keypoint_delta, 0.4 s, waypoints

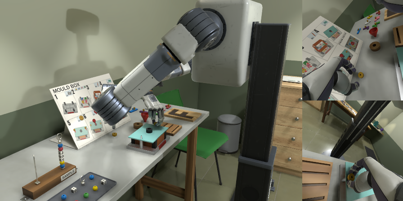R 27 494 1221, -1 100 -3, 57 -2 -82, 17, tips 15 32 125, 24 64 125, 6 64 126, -11 43 56, -22 42 51. L -182 501 1212, 0 100 1, 23 1 -97, 31, tips 15 -24 124, 24 -70 126, 6 -70 125, -10 -41 66, -22 -39 59. Base. Camera 574, 0 30 95, 100 -1 0

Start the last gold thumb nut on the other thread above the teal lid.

R500500500509500487491501513t502510497i499496499m499494497r500500500l501499500 L502532521503500493496501500t500500501i500500500m500500500r500500500l500500500 B500500500
